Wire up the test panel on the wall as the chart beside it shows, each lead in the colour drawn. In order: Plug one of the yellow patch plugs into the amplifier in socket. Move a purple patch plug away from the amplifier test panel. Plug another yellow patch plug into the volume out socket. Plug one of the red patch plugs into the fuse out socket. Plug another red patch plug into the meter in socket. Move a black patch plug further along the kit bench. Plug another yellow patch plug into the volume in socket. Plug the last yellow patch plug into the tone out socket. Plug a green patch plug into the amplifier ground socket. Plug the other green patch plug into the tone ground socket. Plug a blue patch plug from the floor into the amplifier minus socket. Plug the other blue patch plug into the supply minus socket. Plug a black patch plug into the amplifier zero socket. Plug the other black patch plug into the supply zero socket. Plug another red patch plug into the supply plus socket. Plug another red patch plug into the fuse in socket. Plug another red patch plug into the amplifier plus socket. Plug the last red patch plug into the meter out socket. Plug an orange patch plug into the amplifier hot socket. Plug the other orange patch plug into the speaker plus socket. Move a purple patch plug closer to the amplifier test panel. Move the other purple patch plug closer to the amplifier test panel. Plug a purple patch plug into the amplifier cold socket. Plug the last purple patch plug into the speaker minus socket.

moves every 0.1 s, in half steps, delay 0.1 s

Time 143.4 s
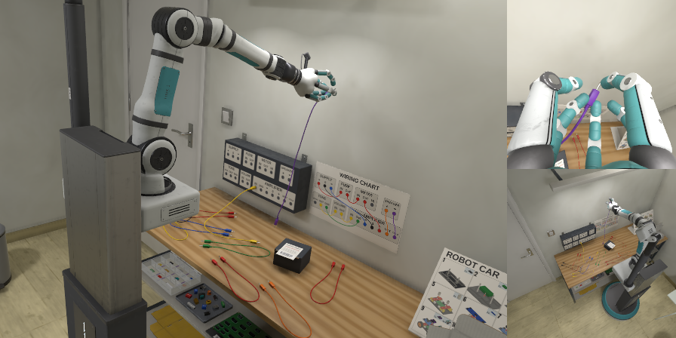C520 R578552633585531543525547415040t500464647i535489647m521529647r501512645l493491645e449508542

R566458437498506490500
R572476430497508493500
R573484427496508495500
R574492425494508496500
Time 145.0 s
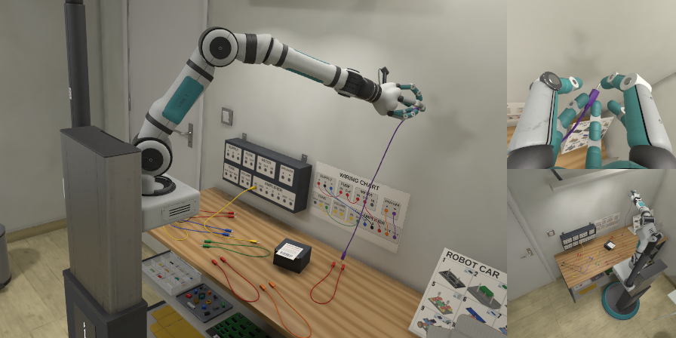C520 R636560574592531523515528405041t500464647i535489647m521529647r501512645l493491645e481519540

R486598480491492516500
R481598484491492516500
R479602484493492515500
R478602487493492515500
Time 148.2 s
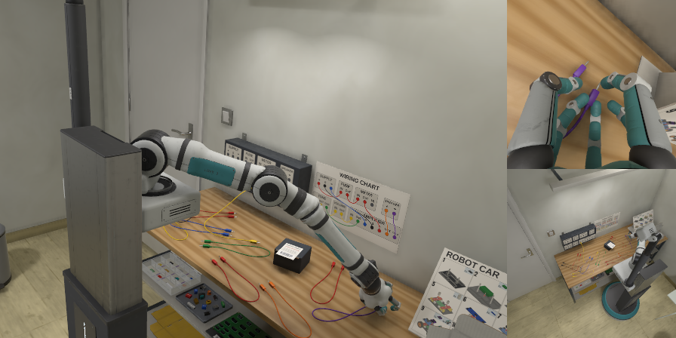C520 R634722546550576543544520412041t500464647i535489647m521529647r501512645l493491645e523610525

hold
hold
R496494501
hold
R496496501
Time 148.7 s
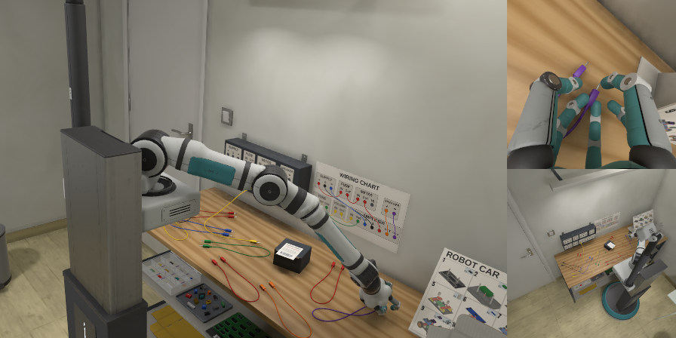C520 R634721546550576542544520412041t500464647i535489647m521529647r501512645l493491645e523609525

hold
hold
R496510500
R496524500
R496522501
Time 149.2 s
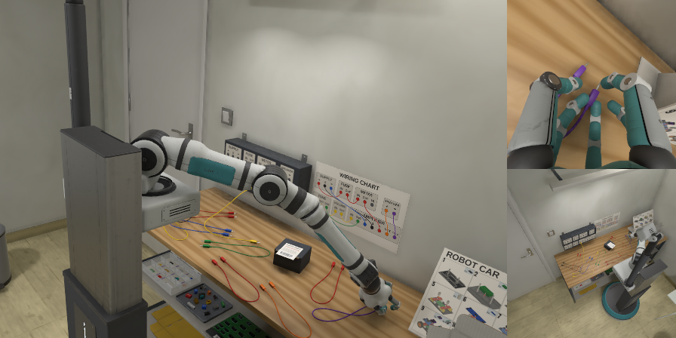C520 R633724546550576542544520412041t500464647i535489647m521529647r501512645l493491645e523613525

R498510501
R497502499
hold
hold
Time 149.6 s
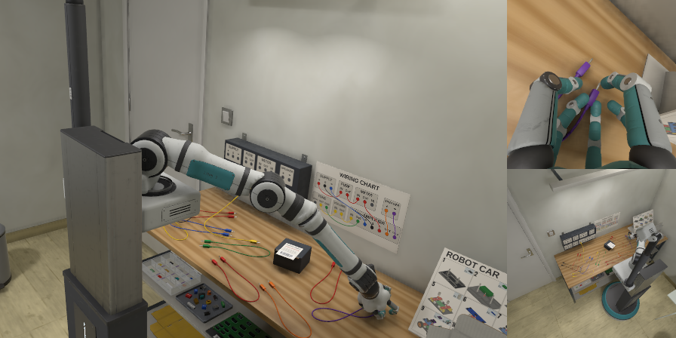C520 R633726546550576543544520412041t500464647i535489647m521529647r501512645l493491645e522615525

hold
Rt500508500i492502500m496494500r494509500l490497500
hold
Rr494509500l490496500
Rm498497500r493508500l489497500
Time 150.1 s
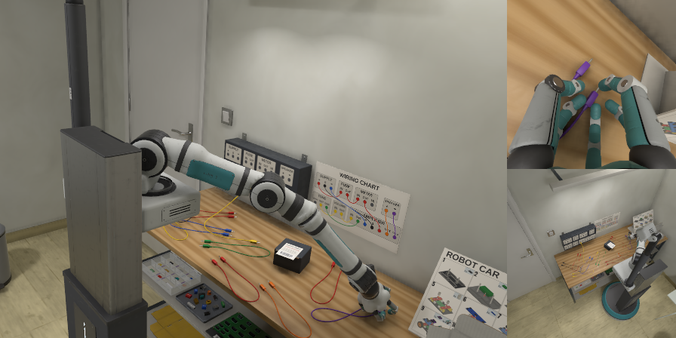C520 R633726546550576542544520412037t500471647i528491647m518525647r495519645l485488645e522615525

Rr489507500l487500500
Rr487507501l485502501
Rr483507502l482504502
Rr481509503l478505503
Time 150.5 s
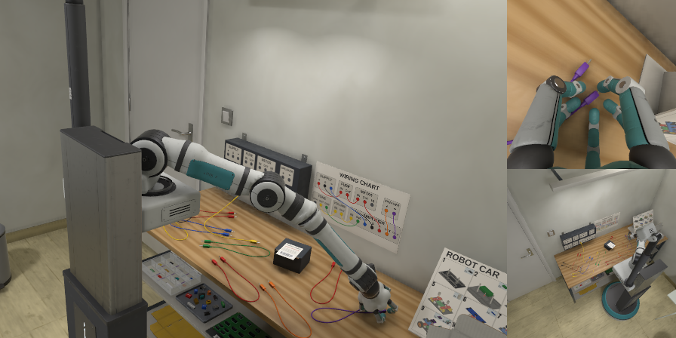C520 R634725546550575543544520412040t500472647i527491646m517523647r487524644l475488644e522615525

R494506500r479511504l475504504
Rr480512505l478504505
Rr486510505l485503505
Rr493508504l492502504
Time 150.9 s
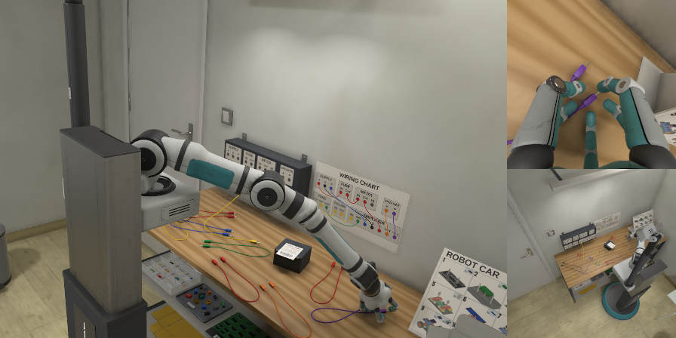C520 R634724546550575542544520412045t500472647i527491646m517523647r479527645l468491646e522614525

hold
hold
R493500498500498500500
R494482500
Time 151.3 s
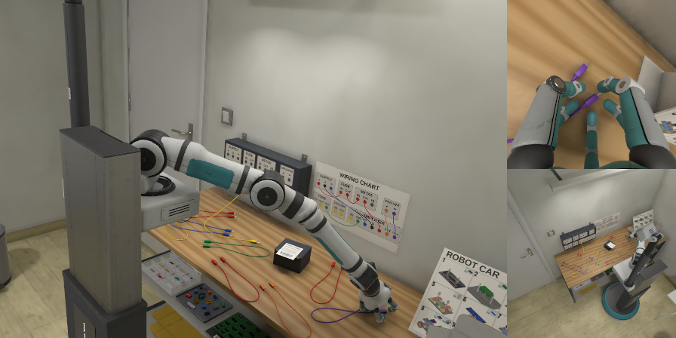C520 R634724546550576542544520413045t500472647i527491646m517523647r480528646l469492647e523613525

R491462504501502502500r505498500l504496500
R486444509501504504500r512494498l511494498
R473438519501508508500r509493498l509497498
R457446529501512513500r501496499l502501499
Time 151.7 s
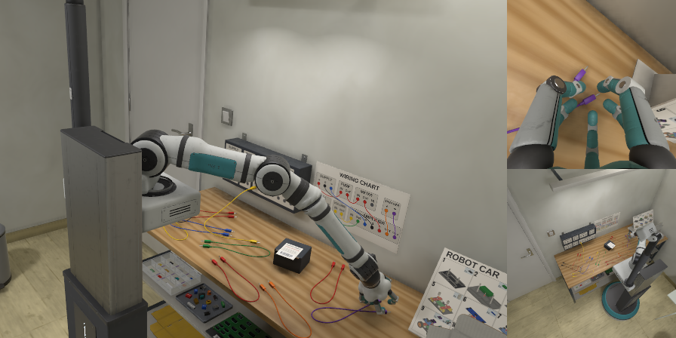C520 R631714548549577541540522411042t500472647i527491646m517523647r485527646l473487647e525597527

R443454541501516515500l499503500
R431460550500518517500
R419460558498520518500r499500500l499501500
R411460564496522519500
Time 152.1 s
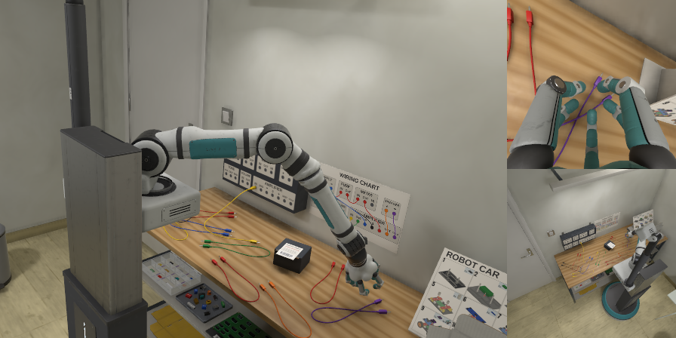C520 R616705558544583535525526407042t500472647i527491646m517523647r483525646l472490647e522575535

R402462569494522517500
R398464575493522515500
R395466578492522512500
R395470578490520508500
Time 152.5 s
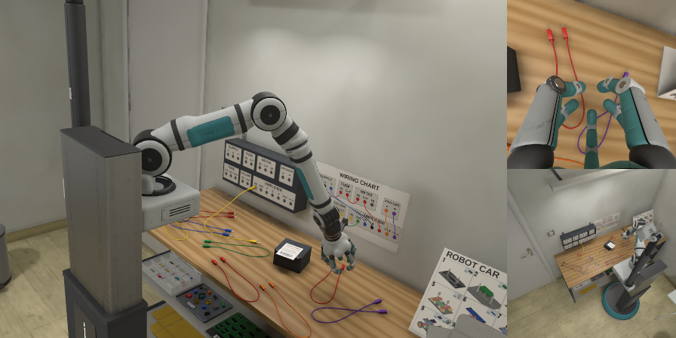C520 R594697574540589523505522403042t500472647i527491646m517523647r483525646l471490647e514556548

R398476575489516506500
R403482571491514504500
R407486570491512499500
R408490569492510497500
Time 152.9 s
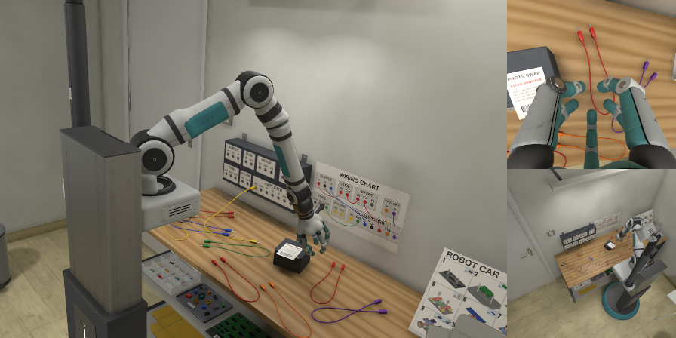C520 R573692590540591511493515401042t500472647i527491646m517523647r483525646l471490647e503546563

R407494571493510494500
R402496575495510491500
R401498582494508489500
R400504585495506487500
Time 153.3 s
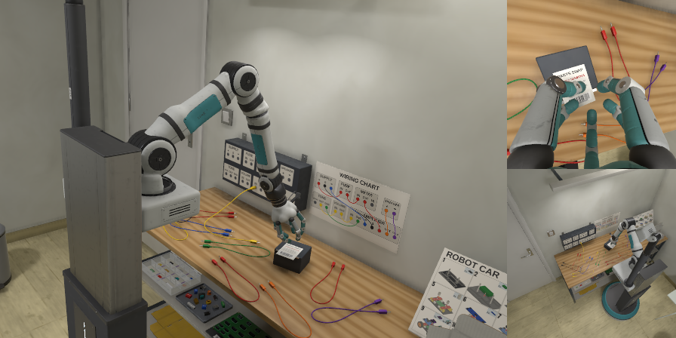C520 R552691608547588503487511401042t500472647i527491646m517523647r483525646l471490647e491543578

R400510585496504484500
R402514586497504482500
R405516587499502481500
R407520587501502480500
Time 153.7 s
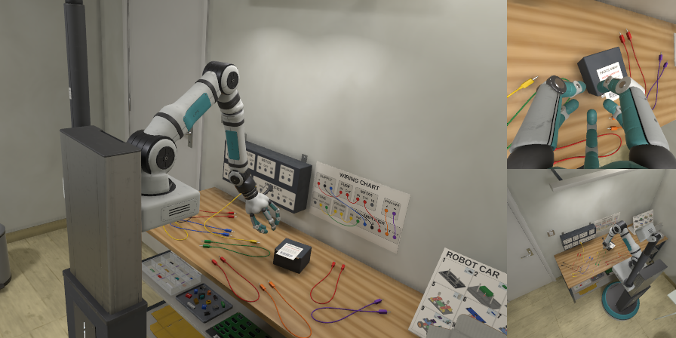C520 R530694627558581500486510402042t500472647i527491646m517523647r483525646l471490647e475548596

R407526587505502479500
R408532586509502478500
R417534580509502479500
R429536565510502481500
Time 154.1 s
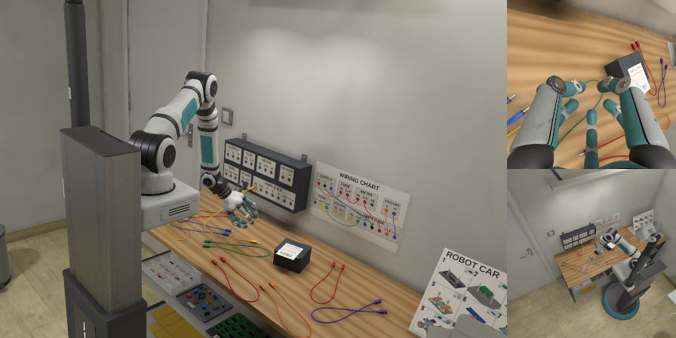C520 R510701646571570502486517402042t500472647i527491646m517523647r483525646l471490647e457561611

R446534548510502486500
R466526528507502491500
R483516513
R493506505
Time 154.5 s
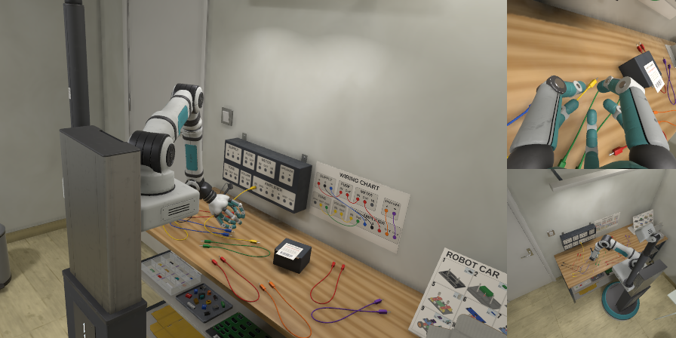C520 R502707654577564504486523404042t500472647i527491646m517523647r483525646l471490647e449571616

R499500498
hold
hold
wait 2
R502498495
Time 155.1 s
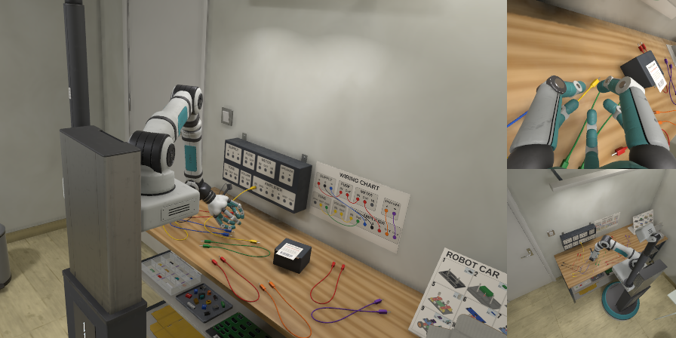C520 R501707654576564504486523404042t500472647i527491646m517523647r483525646l471490647e449571616

hold
hold
hold
R513508495502506499500
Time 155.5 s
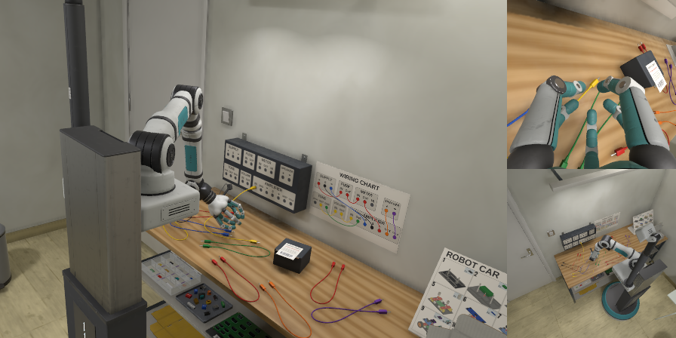C520 R502707654576564504486523404042t500472647i527491646m517523647r483525646l471490647e449571616

R529518491502512499500
R543526490500518500500
R553530488500522500500
R557534487500524500500
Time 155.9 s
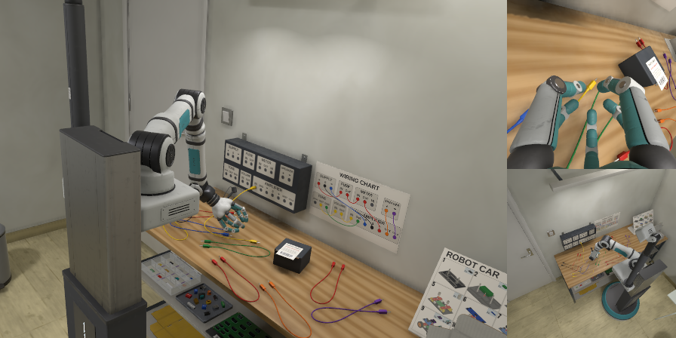C520 R509712653577564496476524406042t500472647i527491646m517523647r483525646l471490647e455579617

R555534486500524500500
R545532489502520499500
R533528492502514499500
R521524492500508500500
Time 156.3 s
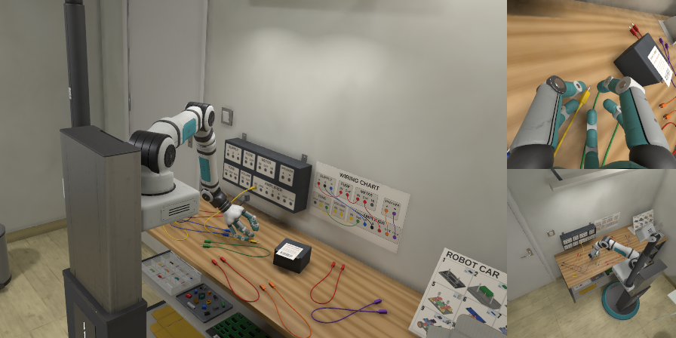C520 R520720650575564484461524411042t500472647i527491646m517523647r483525646l471490647e461589617

R509520496
R504516499
R501510497
Rr497500501l497501501
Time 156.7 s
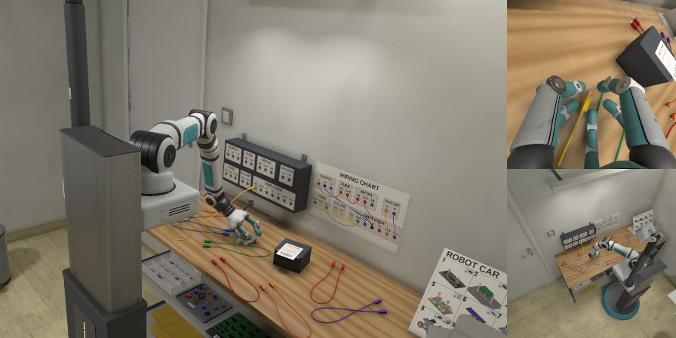C520 R522724650574564482458524412041t500472647i527491646m517523647r485525646l474490646e462593616

Rr493500502l493501502
Rr489501503l490502503
Rr486500504l487503504
Rt500492500i508498500m505507500r499489501l503507502
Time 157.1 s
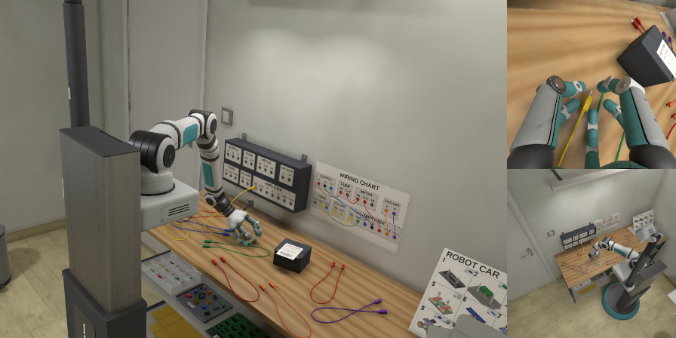C520 R522724650574565482458523412042t500472647i527491646m517523647r484525647l473490646e462592616

Rr501487501l509507501
R502508495r502488500l509508500
Rr504490500l509507500
Rr505490499l509508499
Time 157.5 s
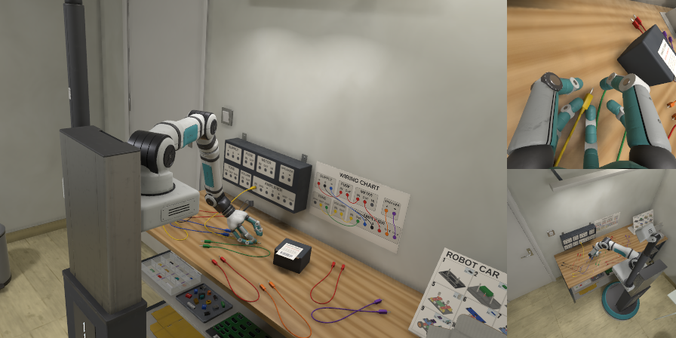C520 R522725650574565482458523412046t500464647i534489647m521529647r488516648l480493648e462593616

Rr505490499l509509499
Rr504489499l508510499
hold
hold
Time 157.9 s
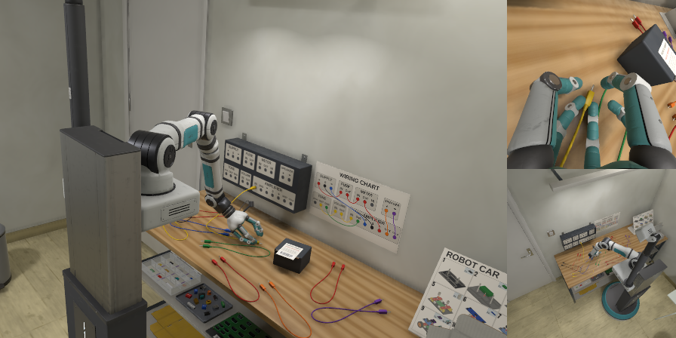C520 R523725650574564482458524412044t500464647i535489647m522530647r494515651l484493651e462594616

hold
hold
hold
Rr501491495l511505494
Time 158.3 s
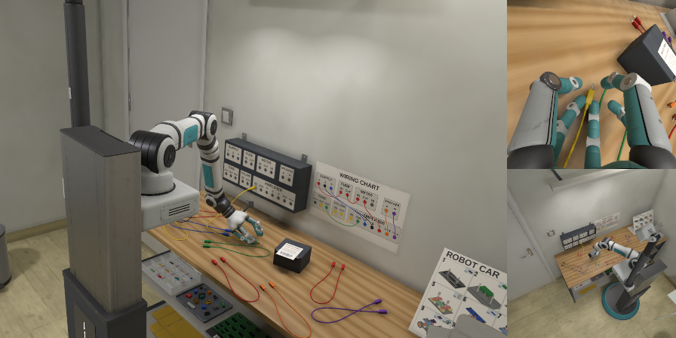C520 R523725650575564482459524412043t500464647i535489647m522530647r496514651l484493652e462594616

Rr501490495l511505493
Rr500491496l510506494
Rr497493498l505508496
Rr496494499l503509497
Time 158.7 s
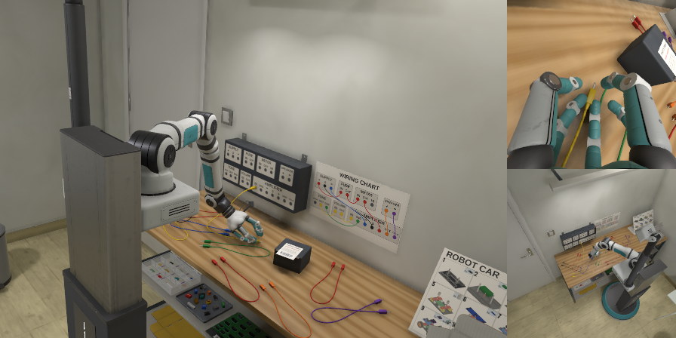C520 R523725650575564482459523412041t500464647i535489647m522530647r499512649l489491649e462594616

hold
Rr497493498l505508497
hold
hold
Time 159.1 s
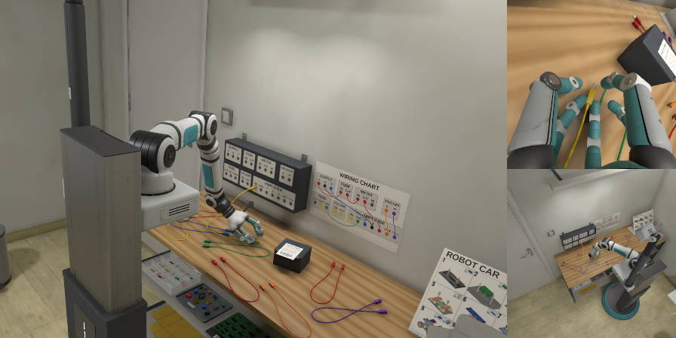C520 R523725650575564482459524412042t500464647i535489647m522530647r498513649l487492650e462594616

R499484498
R499468498
R499452498
R501442497
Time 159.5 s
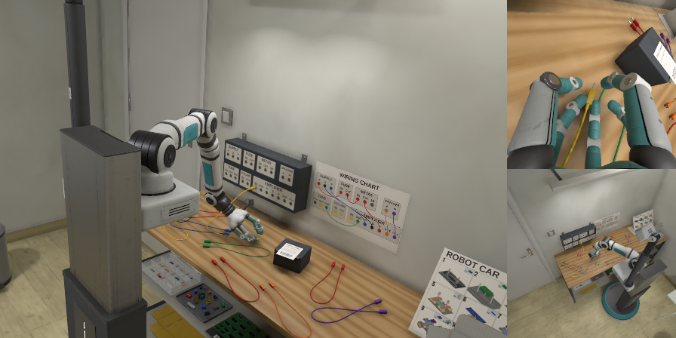C520 R522720650575564482459524412042t500464647i535489647m522530647r498513649l487492650e462588616

R501438497
R500444496
R499456496
R499470498
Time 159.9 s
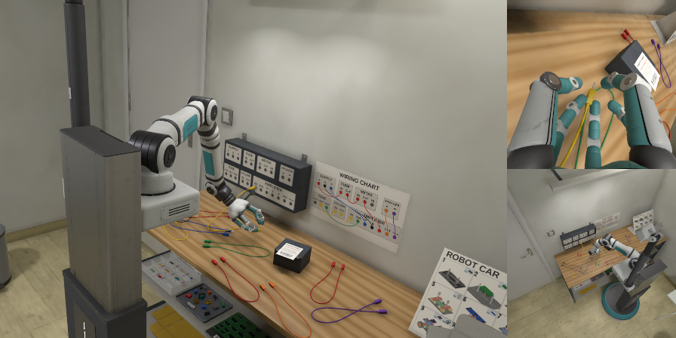C520 R523708650575564482459524412042t500464647i535489647m522530647r498513649l487492650e462577615

hold
R501496497
hold
hold
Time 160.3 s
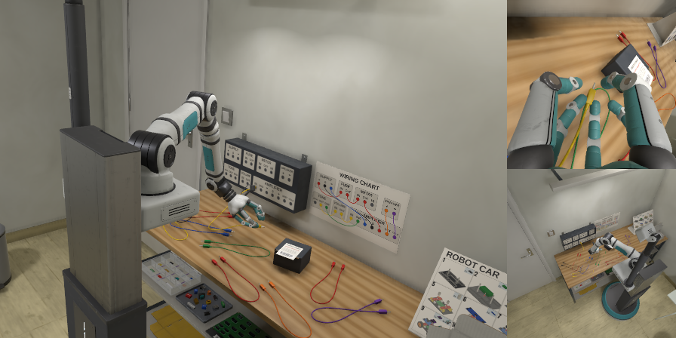C520 R523706650575564482459523412042t500464647i535489647m522530647r498513649l487492650e462575614

Rr499490495l506506496
Rr502486492l513508491
hold
Rr499490496l510510493
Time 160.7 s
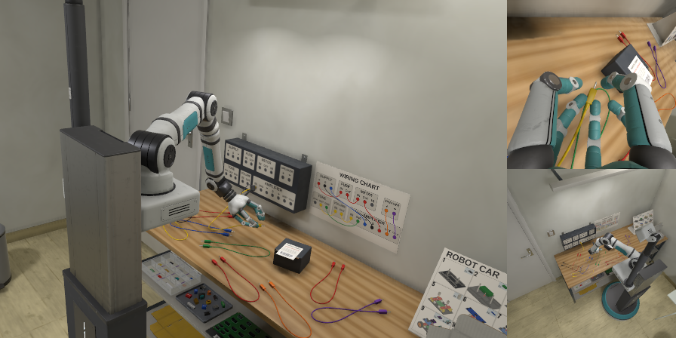C520 R523706650575564482459524412040t500464647i535489647m522530647r502511645l491490648e462575614

Rr496491498l506511495
hold
hold
hold
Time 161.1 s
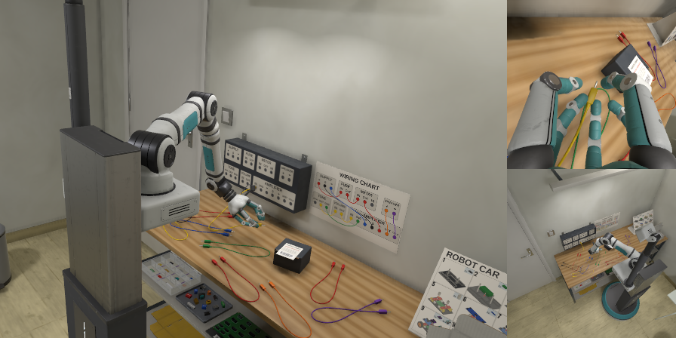C520 R523706650575564482459524412040t500464647i535489647m522530647r501511646l491491648e462575614

hold
R493484505500496500500
R485468516500488500500
R473452531502480499500
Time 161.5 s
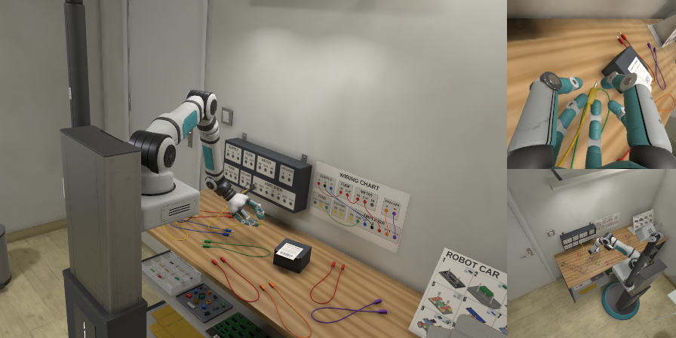C520 R521702652575564485462523410041t500464647i535489647m522530647r501511646l491491648e460572614

R462444546502472499500
R451442561502464499500
R441444571502456499500
R435450578502454499500
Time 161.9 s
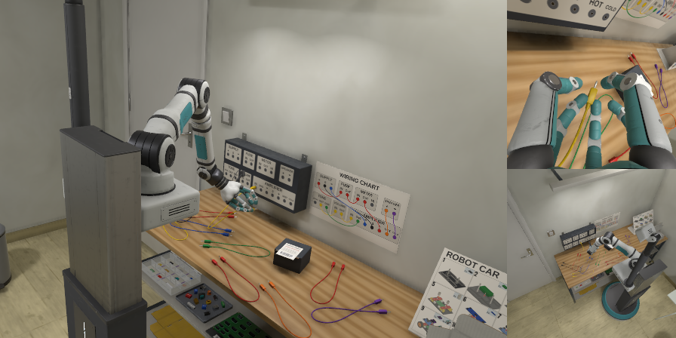C520 R510690666577564507488525404041t500464647i535489647m522530647r501511646l491491648e452561612

R433460579501454497500
R432470581501454497500
R434478585501454497500
R441490582501458497500
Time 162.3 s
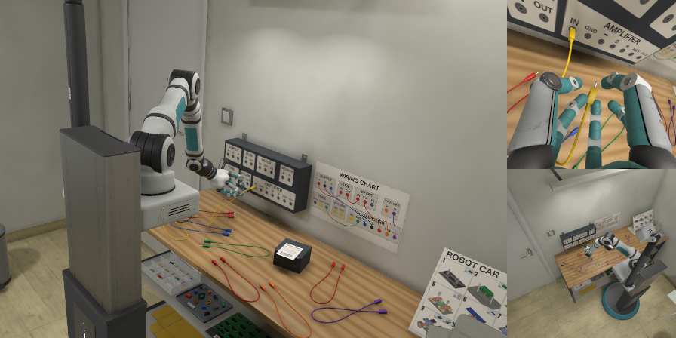C520 R495683686571562534523525406041t500464647i535489647m522530647r501511646l491491648e445557611

R454500575501464497500
R479506568500474500500
R504508561500484500500
R528510551502492499500
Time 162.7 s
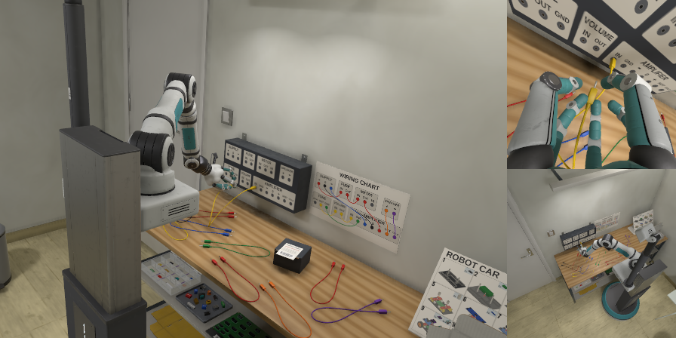C520 R489685702563562547542524412041t500464647i535489647m522530647r501511646l491491648e444563614

R543508546502496499500
R545506541
R540506532
R527504522
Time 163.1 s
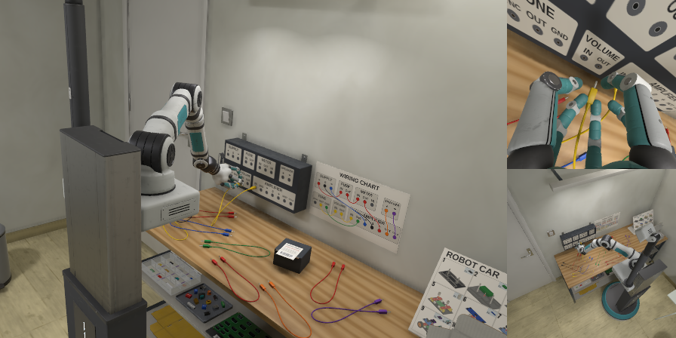C520 R498687712563561548543524413041t500464647i535489647m522530647r501511646l491491648e449571616

R518500513
R508498505
R502498499
hold
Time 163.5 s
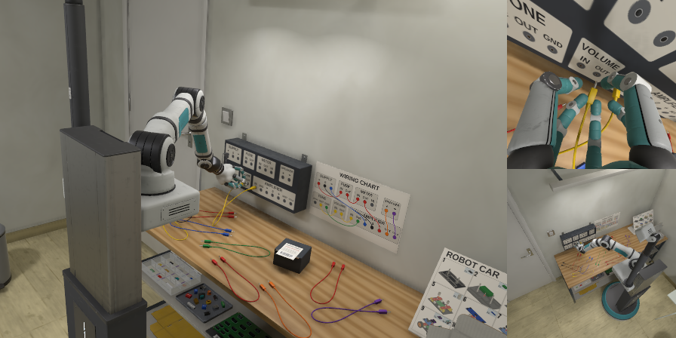C520 R500688714563561548543524413041t500464647i535489647m522530647r501511646l491491648e450573616

hold
Rr501483490l513510490
Rl514511489
Rr500484491
Rr496487495l510514492
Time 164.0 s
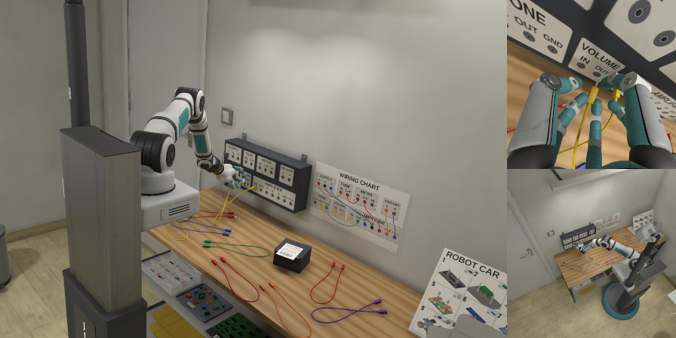C520 R500688714563561548543524413040t500464647i535489647m522530647r505509642l494489645e450573616

Rr494488496
hold
hold
hold
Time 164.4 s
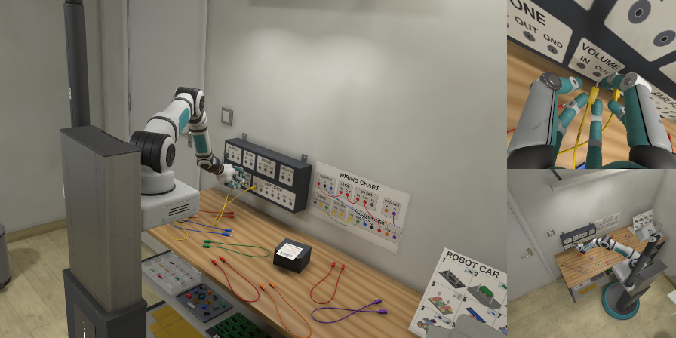C520 R500688714563561548543524413040t500464647i535489647m522530647r505509643l494490645e450573616

hold
Ri492502500
hold
hold
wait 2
